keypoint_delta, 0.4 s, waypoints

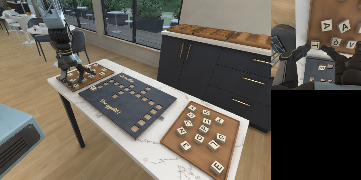R -355 438 684, 0 100 0, 55 -1 83, 35, tips 0 -30 176, 30 124 157, 0 28 178, -30 125 157. Camera 485, 1 58 81, 100 -1 0

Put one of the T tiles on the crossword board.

R499511499505500509495500493t500504500i500500500m500495500r500500500
